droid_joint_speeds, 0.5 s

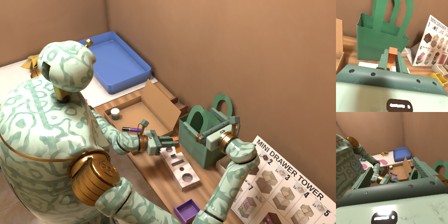R joints 49 41 -24 99 -74 88 -83, 461 -136 382, -11 99 -7, 99 11 0, 110. L joints 25 20 -71 117 -25 -77 -77, 443 -4 139, 95 -25 -20, -21 -96 18, 20. Torso joints 348. Base. Camera -27 -767 1180, 36 62 -70, 88 -48 2

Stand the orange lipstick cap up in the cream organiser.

[0.00, 0.00, 0.00, 0.00, 0.00, 0.00, 0.00, 0.00, -0.12, -0.24, 0.08, -0.19, 0.14, -0.38, -0.18, 0.87, 0.000, 0.000, 0.000, 0.000]
